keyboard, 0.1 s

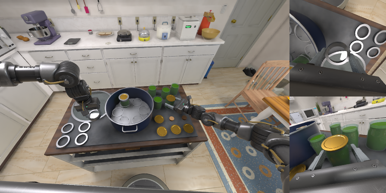R 193 615 519, -72 23 65, 67 0 74, 80. L -300 530 346, 0 100 0, -99 0 -16, 72. Camera 687, 0 73 68, 100 0 0

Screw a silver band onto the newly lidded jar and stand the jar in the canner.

L> d2 r5 s1 x10
